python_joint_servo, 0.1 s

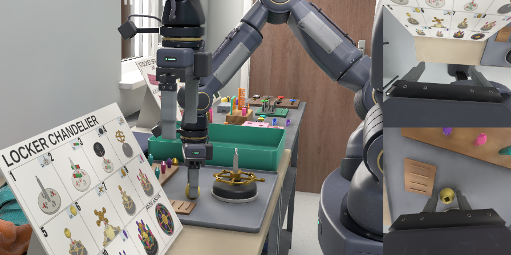R joints -8 49 5 97 -35 43 19, 483 -111 30, 0 0 -100, 35 -94 0, 46. L joints -1 6 0 99 -21 76 7, 400 280 281, 0 0 -100, 0 -100 0, 110. Torso joints 513. Base. Camera 167 1071 461, 26 -94 -22, -96 -27 2
right.servo_j([-0.132, 0.863, 0.080, 1.697, -0.616, 0.748, 0.325])
right.gripper.move(0.046)
left.servo_j([-0.023, 0.110, 0.004, 1.728, -0.361, 1.329, 0.118])
left.gripper.move(0.110)
torso.move(0.513)
base.move(0.000, 0.000, 0.000)

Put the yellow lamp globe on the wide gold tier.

right.gripper.move(0.006)
